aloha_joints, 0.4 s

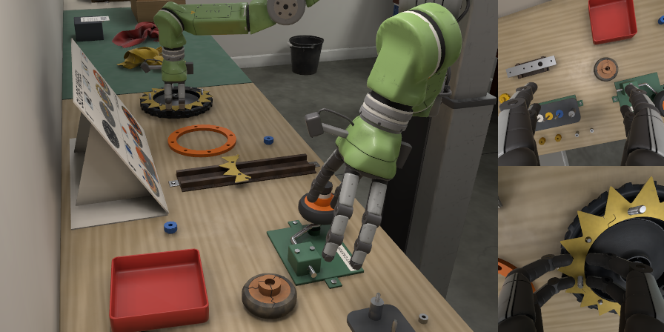R joints 23 -4 42 47 147 103 -135, 472 -371 842, 1 -2 -100, -17 -98 2, 17, tips 18 -18 130, 18 15 131, -18 14 130, -18 -17 130. L joints 54 12 12 101 136 149 147, 399 528 1030, 32 -1 -95, -26 -96 -8, 126, tips 18 74 147, 18 -74 147, -18 -74 147, -18 74 147. Torso joints 842. Base. Camera 677 1061 1438, -25 -84 -48, -96 28 1
[0.950, 0.205, 0.213, 1.759, 2.378, 2.593, 2.574, 1.00, 0.018, 0.074, 0.147, 0.018, -0.074, 0.147, -0.018, -0.074, 0.147, -0.018, 0.074, 0.147, 0.409, -0.062, 0.739, 0.822, 2.567, 1.791, -2.364, 0.13, 0.018, -0.018, 0.130, 0.018, 0.015, 0.131, -0.018, 0.014, 0.130, -0.018, -0.017, 0.130, 0.842, 0.000, 0.000, 0.000]

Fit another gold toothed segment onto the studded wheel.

[0.950, 0.205, 0.214, 1.759, 2.376, 2.594, 2.573, 1.00, 0.018, 0.074, 0.147, 0.018, -0.074, 0.147, -0.018, -0.074, 0.147, -0.018, 0.074, 0.147, 0.409, -0.062, 0.736, 0.822, 2.568, 1.785, -2.361, 0.23, 0.018, -0.025, 0.130, 0.018, 0.024, 0.130, -0.018, 0.024, 0.130, -0.018, -0.025, 0.131, 0.842, 0.000, 0.000, 0.000]
